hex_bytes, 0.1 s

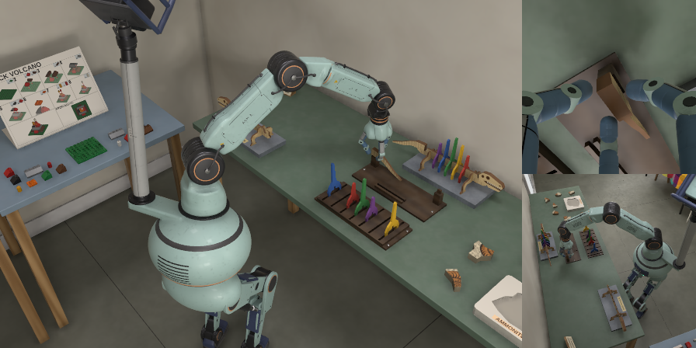R 346 1226 1584, 3 99 10, 93 1 -36, 36, tips 0 -26 147, 23 13 146, -23 13 147. Base. Camera 1282, -3 64 77, 100 5 0

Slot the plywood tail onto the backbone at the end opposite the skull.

800800800800800800C1D8008268007E07F67FF81A7F1807800800800
